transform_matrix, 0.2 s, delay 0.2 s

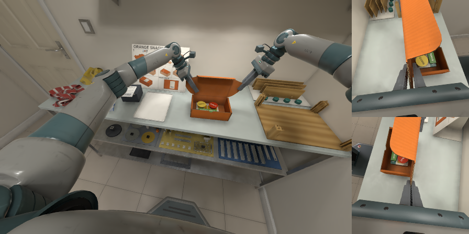R 774 -254 999, -1 38 -93, 100 3 0, 2. L 766 -5 963, 2 -58 -82, -100 -4 0, 16. Base. Head 10 48. Camera 135 13 1395, 66 12 -75, 17 -98 0
right matrix: -0.030 0.999 -0.014 0.774 0.926 0.033 0.375 -0.254 0.376 -0.002 -0.927 0.999; gripper: 0.002
left matrix: 0.031 -0.999 0.018 0.766 -0.817 -0.036 -0.575 -0.005 0.576 0.003 -0.818 0.963; gripper: 0.016
base: 0.000 0.000 0.000
head: 0.176 0.837

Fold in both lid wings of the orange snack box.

right matrix: -0.031 0.999 -0.013 0.773 0.926 0.034 0.376 -0.253 0.377 -0.001 -0.926 0.999; gripper: 0.000
left matrix: 0.029 -0.999 0.019 0.765 -0.868 -0.035 -0.496 0.021 0.496 -0.002 -0.868 0.978
head: 0.178 0.837
